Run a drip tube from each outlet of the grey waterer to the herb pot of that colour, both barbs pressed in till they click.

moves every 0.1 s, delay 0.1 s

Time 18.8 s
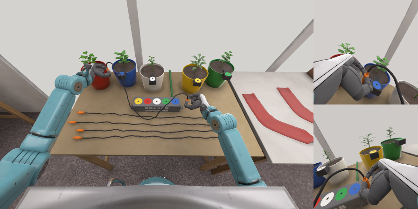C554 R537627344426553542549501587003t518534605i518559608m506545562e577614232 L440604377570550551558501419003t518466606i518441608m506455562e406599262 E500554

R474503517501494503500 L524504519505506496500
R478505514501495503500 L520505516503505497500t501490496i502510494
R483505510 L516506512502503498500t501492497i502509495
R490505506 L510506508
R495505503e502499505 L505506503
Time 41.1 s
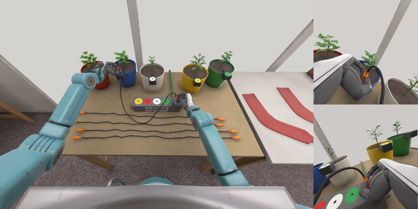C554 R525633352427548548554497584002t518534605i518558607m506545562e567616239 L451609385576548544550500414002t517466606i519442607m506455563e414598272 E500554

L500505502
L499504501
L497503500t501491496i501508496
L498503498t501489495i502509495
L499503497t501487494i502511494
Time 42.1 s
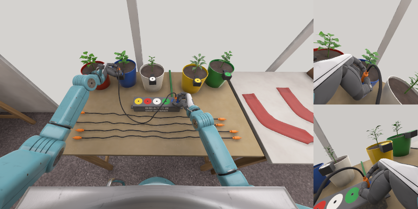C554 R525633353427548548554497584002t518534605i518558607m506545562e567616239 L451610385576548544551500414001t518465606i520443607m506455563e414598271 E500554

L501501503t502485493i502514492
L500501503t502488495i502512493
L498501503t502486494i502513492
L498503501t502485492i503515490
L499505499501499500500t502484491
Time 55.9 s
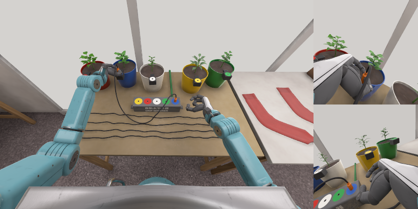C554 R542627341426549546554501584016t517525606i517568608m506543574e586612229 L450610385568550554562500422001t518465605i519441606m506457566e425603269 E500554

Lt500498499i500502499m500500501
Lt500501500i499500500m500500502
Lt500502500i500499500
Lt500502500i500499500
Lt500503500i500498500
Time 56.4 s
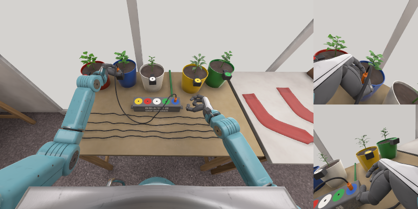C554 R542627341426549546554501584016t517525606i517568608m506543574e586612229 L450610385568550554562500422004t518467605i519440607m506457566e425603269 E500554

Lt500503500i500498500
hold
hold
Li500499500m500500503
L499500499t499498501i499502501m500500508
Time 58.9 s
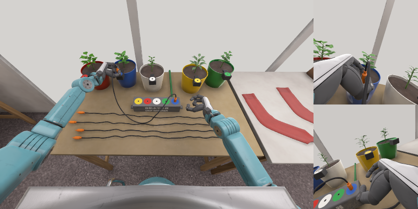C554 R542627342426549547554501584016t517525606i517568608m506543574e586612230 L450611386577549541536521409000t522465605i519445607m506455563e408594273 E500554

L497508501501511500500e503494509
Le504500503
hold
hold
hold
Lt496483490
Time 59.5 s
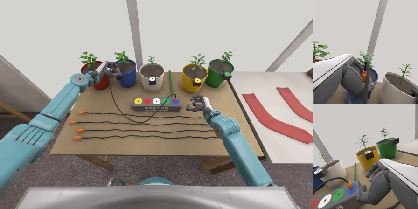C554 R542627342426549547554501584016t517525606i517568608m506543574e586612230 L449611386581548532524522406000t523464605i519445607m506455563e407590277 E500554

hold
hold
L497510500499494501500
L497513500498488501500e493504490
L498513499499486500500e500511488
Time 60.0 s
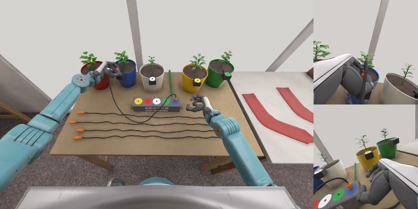C554 R542627342426549547554501584016t517525606i517568608m506543574e586612230 L449611386579549537530522407000t523464604i519444607m506455563e406590276 E500554

L500513498500487500500t497483491e513521485
L500513498500488500500
L500513498500486500500
L499512498500483500500
L497513498499484500500
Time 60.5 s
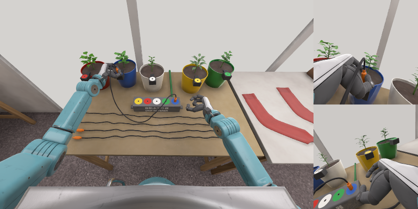C554 R542627342426549546554501584016t517525606i517568608m506543574e586612230 L449612386568548556551524418000t523462603i519444607m506455563e415600269 E500554

L496513498t497484492i504518488
L495507499499497500500t498486492i503515491
Lt498485491
Lt498484490i503516489
Lt499483489i504517488
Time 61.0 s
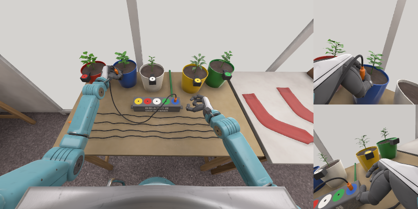C554 R542627341426549546554501584016t517525606i517568608m506543574e586612229 L449614386561549563560523423000t523459604i520449607m506455563e428606266 E500554

hold
Lt499482488i504517487
hold
Lt499482488
L499502499t498489493i502509492m500500502
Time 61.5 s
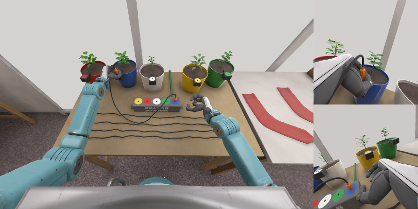C554 R542627341426549546554501584016t517525606i517568608m506543574e586612229 L449614386561549563560523424000t522459605i519450607m506455563e428606266 E500554

L500500500t496503500i500494498m500501507
L500500500t495513500i498484500m500500507
Lt495516502i498484501m500501509
L500501500500501500500t495515501i498488501m500500508
Lt497511501m500501506
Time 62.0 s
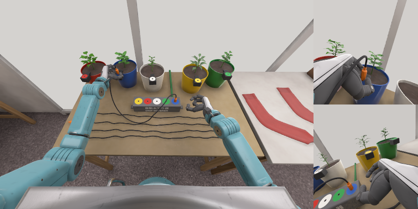C554 R542627341426549546554501584016t517525606i517568608m506543574e586612229 L449614386561549563560523424010t519471606i518434608m506456571e429606266 E500554

Lt497508500m500500505
L501501500
L498500498499500499500t498502499
L494498494498500498500t498500499m499499501
L486494489496500496500t498499499m499499499
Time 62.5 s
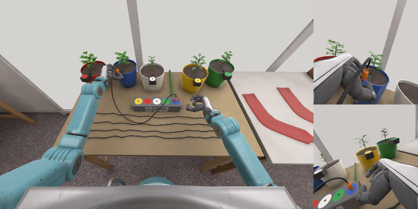C554 R542627341426549546554501584016t517525606i517568608m506543574e586612229 L448613385561549562560522423020t517479606i517431607m506457577e427606265 E500554

L479490484494500495500t498498499m500500498
L476487482493499495500t501497501m500500498
L477488483493499494500t502497501
L481490485493500494500m500500499
L484492488494500495500
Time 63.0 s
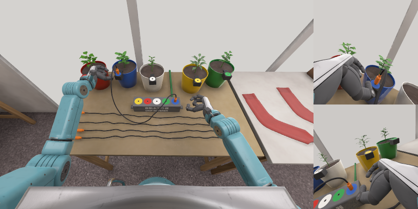C554 R542627341426549546554501584016t517525606i517568608m506543574e586612229 L438608377565550557562507422017t517476606i517431607m506456575e419606260 E500554

L489495492496500497500t500499500
L494497496497500498500
L497498499
L499499500
hold
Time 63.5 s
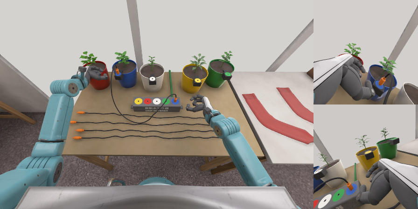C554 R542627341426549546554501584016t517525606i517568608m506543574e586612229 L433606374568550554562500422015t517474606i517431607m506456575e414605259 E500554

hold
L503501502
L507502505
L514503510
L520504513
L522505515
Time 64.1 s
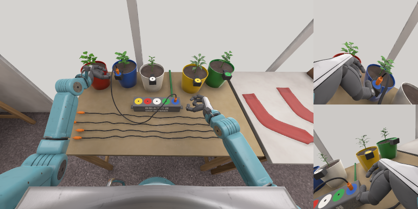C554 R542627341426549546554501584016t517525606i517568608m506543574e586612229 L438607377568550554562500422015t517474606i517431607m506456575e417605261 E500554

L521506516
L518506514
L514506510
L509504506
L505503504
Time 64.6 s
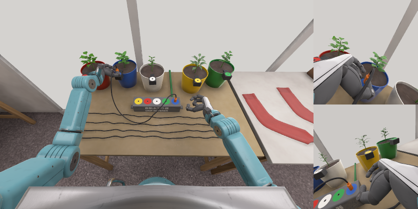C554 R542627341426549546554501584016t517525606i517568608m506543574e586612229 L447610383568550554562500422015t517474606i517431607m506456575e425604267 E500554

hold
L501500501
hold
Lt500498500i500502500
Lt500497499i500504499m500500499
Lt500499500i500502500
Lt500498500i500502500
Lt501493498i501507497m500500498
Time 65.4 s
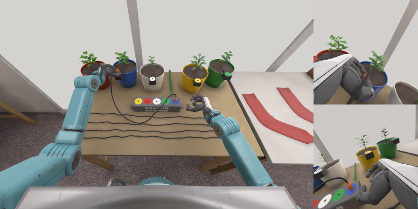C554 R542627341426549546554501584016t517525606i517568608m506543574e586612229 L448610384568550554562500422012t517472606i517434607m506456574e426604268 E500554

Lt501500500i500501500m500500501
Lt501495498i501505498m500500499
Lt500502502i499498502m500500502
Lt500498501i500503501m500500501
Lt500503502i500503502
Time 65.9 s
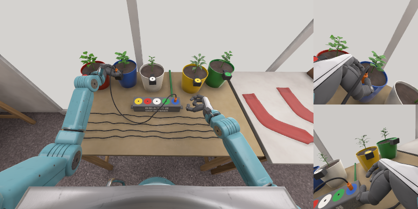C554 R542627341426549546554501584016t517525606i517568608m506543574e586612229 L448610384568550554562500422007t518469606i518437607m506457574e426604268 E500554

Lt500503500
Li501505500
Li501505500
Li501505500
Lt500499500i500501499
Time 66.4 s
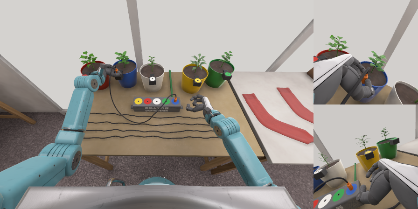C554 R542627341426549546554501584016t517525606i517568608m506543574e586612229 L448610384568550554562500422007t518472606i519443608m506457574e426604268 E500554

Lt500494498i500504496m500500498
Lt501491497i501507495m500500497
Lt500494498i501505497m500500497
Lt500494498i501507497m500500497
Lt500494498i501508497m500500497
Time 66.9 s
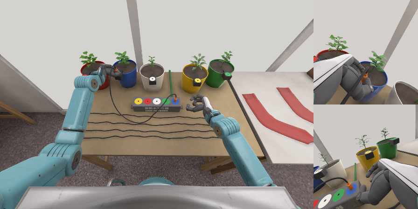C554 R542627341426549546554501584016t517525606i517568608m506543574e586612229 L448610384568550554562500422002t518467606i519444607m506456571e426604268 E500554

Lt501493497i502509496m500500497
Li502510495m500500497
Lt500492496i502511495m500500497
L499502501503505502500t500490495i502513493m500500497
L499505504508512505500t501488494i503514492m500500497
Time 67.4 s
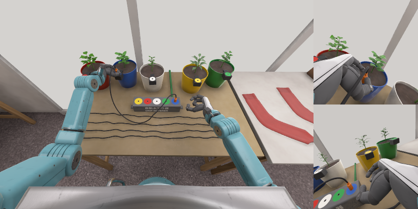C554 R542627341426549546554501584016t517525606i517568608m506543574e586612229 L448610384568550554562501421001t518466606i519444608m506456566e426604268 E500554

L498507505511517507500t501487493i503515491
L497508504510517506500t501485492i504517490m500499498
L497509503508516505500t500484491i504518488
L497509502505517503500t499482490i504519487m500499499e484482513
L497509502502516502500t498481490i504519486e498487515
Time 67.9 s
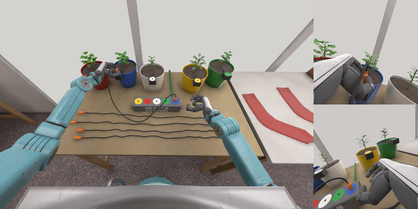C554 R542627342426549547554501584016t517525606i517568608m506543574e586612230 L448611386577549541536520409000t523466605i519446608m506455563e411596272 E500554

L498507501501511501500i504519487e503494510
L498507501e503499504
Le502501501
hold
L498507501499498499500
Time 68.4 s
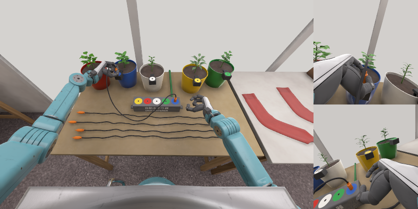C554 R542627342426549547554501584016t517525606i517568608m506543574e586612230 L448611386581549532524522406000t524466605i519446608m506455563e410592276 E500554

L499506500495492498500
L500504499492487497500e497507489
L501502498492484496500e508515487
L502500498492482495500
L502498498491481495500
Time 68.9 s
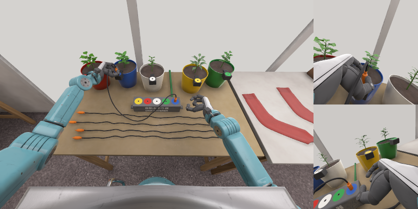C554 R542627341426549546554501584016t517525606i517568608m506543574e586612229 L448611385576549543543512410000t521465605i519446608m506455563e410595272 E500554

L501497499491481496500
L500497499494486497500t501481490i505521485
hold
Lt502483491i504516488
L498499500t502482490i504516487
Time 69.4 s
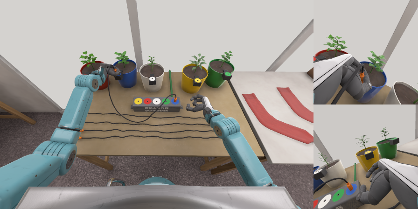C554 R542627341426549546554501584016t517525606i517568608m506543574e586612229 L449610385568550554562500422000t518461604i520451607m506455562e422602269 E500554

Li504517487
Lt502482489i504517486
Li504518485
Lt502481488
L500501500t502486492i503512490m500500502
L501501500t501498499i500497497m500502504
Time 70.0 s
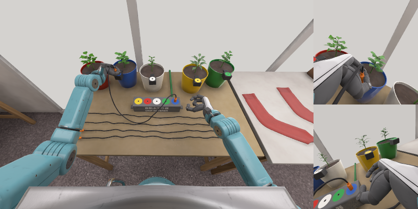C554 R542627341426549546554501584016t517525606i517568608m506543574e586612229 L449610385568550554562500422000t518461605i520452607m506455563e422602269 E500554

Lt500511501i498483500m500501509
Lt499513502i497481500m500501507
Lt499514502i498483500m500500506
L500501500t499507500i499493500m500500504
Lt500502500m500500504
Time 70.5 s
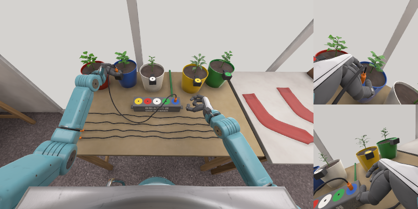C554 R542627341426549546554501584016t517525606i517568608m506543574e586612229 L449610385568550554562500422015t517474607i517431607m506457571e423602269 E500554

Li500501501m500499505
Li500501500m500499504
Li500501500
hold
hold
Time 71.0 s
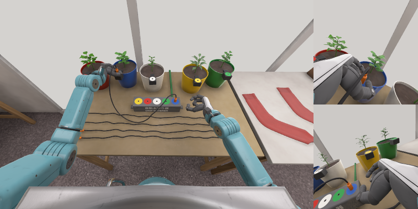C554 R542627341426549546554501584016t517525606i517568608m506543574e586612229 L449610385568550554562500422016t517474607i517431608m506456576e423602269 E500554

L500500500500507500500
L499500499500515500500m499501499
L496500499500518500500
L495501499500517500500m500500498
L497500499500510500500
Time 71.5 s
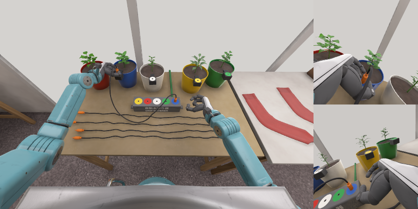C554 R542627341426549546554501584016t517525606i517568608m506543574e586612229 L449610384577550539545500411015t517474607i517432608m506457576e414597271 E500554

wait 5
L500500500
hold
hold
L501500500t500498500i500502500
Lt500498499
L501500500t500493498i501506498m500500497
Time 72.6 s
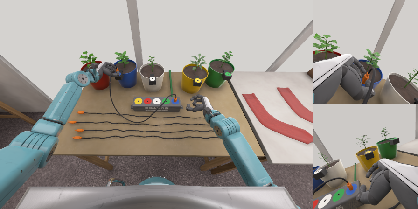C554 R542627341426549546554501584016t517525606i517568608m506543574e586612229 L448610384579550535540500408014t518473607i517432608m506456575e410594273 E500554

Lt500496500i500504500m500501500
Li500504501
Lt499504501i500504501m500500501
Lt500504500i501505500
Li501505500
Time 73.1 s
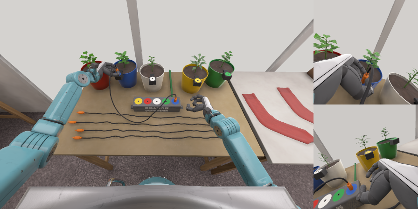C554 R542627341426549546554501584016t517525606i517568608m506543574e586612229 L448610384579550535540500408008t517471607i518439608m506457574e410594273 E500554

Li500505500
Lt500501500i500505500
Li501505500
Lt500495499i501504498
L501500500t501489496i502508494m500500497
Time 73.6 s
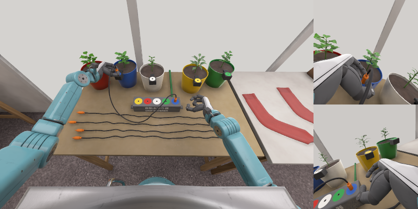C554 R542627341426549546554501584016t517525606i517568608m506543574e586612229 L448610384579550535540500408008t517473606i519445609m506457574e410594273 E500554

Lt501486495i502510492
Lt501492496i502508494m500500497
Lt501491497i502512494m500500497
Li501513493m500500497
Lt500491496i500514492m500500497
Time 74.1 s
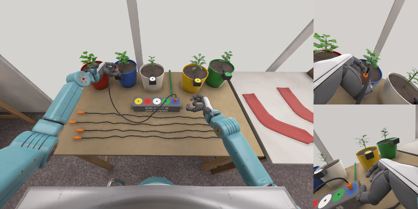C554 R542627341426549546554501584016t517525606i517568608m506543574e586612229 L449610384579550535540500408001t518467606i520444608m506456569e410595273 E500554

Lt501491495m500500497
Lm500500497
Lt500493496i501512493
Lt500498499i500504498m500500501
Lt500501500i499500500m500500502
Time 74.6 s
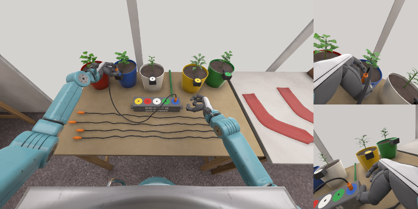C554 R542627341426549546554501584016t517525606i517568608m506543574e586612229 L449610384579550535540500408001t518467606i522444609m506456565e410595273 E500554

Lt500502500i498499500
Lt500503500i500499499
Lt500503500i500498499
Lt499506501i499493499m500500501
Lt499505500i498493499m500500504
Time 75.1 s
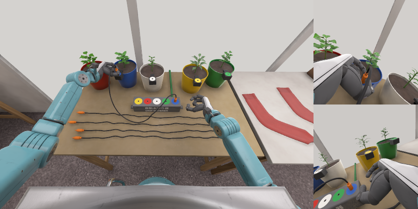C554 R542627341426549546554501584016t517525606i517568608m506543574e586612229 L449610384579550535540500408006t518470606i520442609m506456567e410594273 E500554

Lt499502499m500500505
Lt500498499m500500505
Lt500497500
L499499499m500500502
L498498498t500498500i500503500
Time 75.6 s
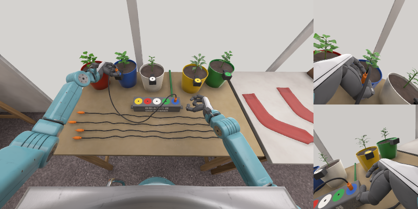C554 R542627341426549546554501584016t517525606i517568608m506543574e586612229 L449610384579550535540500408011t518472606i518435608m506457573e410594273 E500554

Lt500496500i500505500
Lt500496500i500505500
L500499500t500496500i501505500
Lt500499500i501505500
Lt500503500i501505500
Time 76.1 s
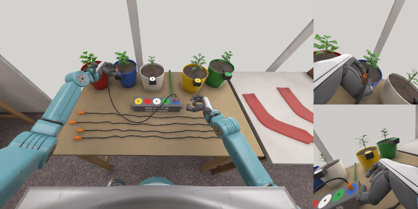C554 R542627341426549546554501584016t517525606i517568608m506543574e586612229 L448609383579550535540500408004t518468607i518440608m506457574e410595273 E500554

Lt500499498i500503498
Lt501491496i501507495m500500497
Lt502485493i502511492
L500500500t502485493i503512492m500500497
Lt502485493i503514492m500500497
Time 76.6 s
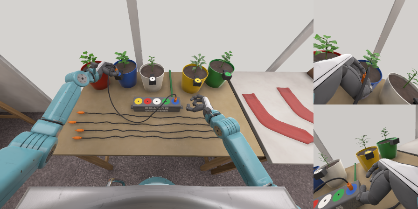C554 R542627341426549546554501584016t517525606i517568608m506543574e586612229 L448610383579550535540500408002t517467605i518443607m506456571e410594273 E500554

Lm500500497
Lm500500497
Lm500500497
hold
Lt503484491i504517489m500500497
Lt503482490i504518488m500500497
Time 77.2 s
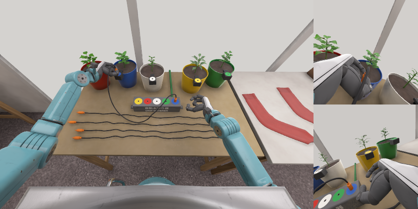C554 R542627341426549546554501584016t517525606i517568608m506543574e586612229 L448609383579550535540500408001t517466605i518443608m507456566e410595273 E500554

L501501501501499501500
L501503501504493502500m500499498
L501505501508486504500
L501506501510482506500
L500506501510482507500
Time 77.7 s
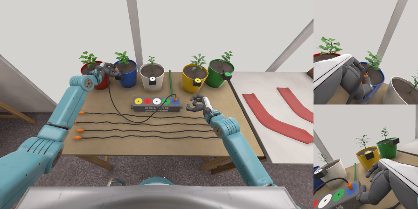C554 R542627341426549546554501584016t517525606i517568608m506543574e586612229 L448610385572550549552509415001t519465604i519443608m507455563e413598270 E500554

L499506501508488505500
L499506500504495503500t500482491i504519487
hold
L499505501
hold
hold
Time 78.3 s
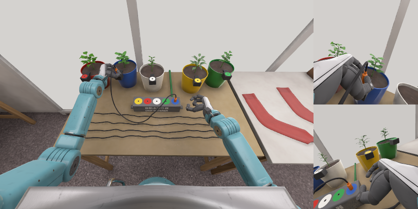C554 R542627341426549546554501584016t517525606i517568608m506543574e586612230 L448610385561549563562521424000t521464604i519443608m507455563e425606265 E500554

L499503500496500497500
L500502500491500493500t500483492i504519488
L500500500489500492500t499489496i502513492m500500502
L500499499490500492500t498501500i500500497m500501507
L500499499494500495500t498508503i499490500m500501507
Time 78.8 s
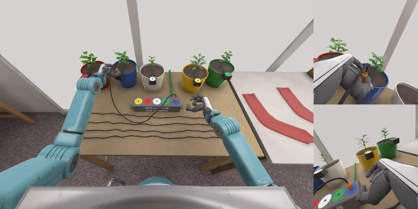C554 R542627341426549546554501584016t517525606i517568608m506543574e586612229 L448610384565550557563506423001t520465605i520443608m507456564e425605267 E500554

L500499500498501498500t498508501i497489500m500500506
L500499500499505499500t498510502i498490500m500500506
L499499500499510500500t499504500i498496500
L498500500500513500500i499500500
L498500500500513500500
